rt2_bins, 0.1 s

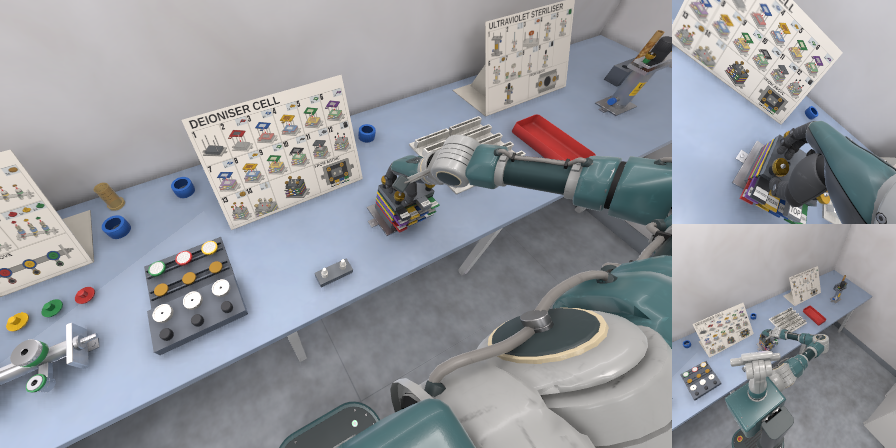R 485 -397 133, 1 -1 -100, 100 0 1, 35, tips 15 22 124, 24 71 125, 6 72 126, -10 40 66, -22 39 60. Base. Head -27 55. Camera 116 -39 713, 51 -26 -82, -45 -89 0

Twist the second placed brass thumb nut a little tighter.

0 128 128 128 128 128 128 185 128 128 128 128 128 128 128 128 128 128 128 128 128 128 128 128 128 128 128 128
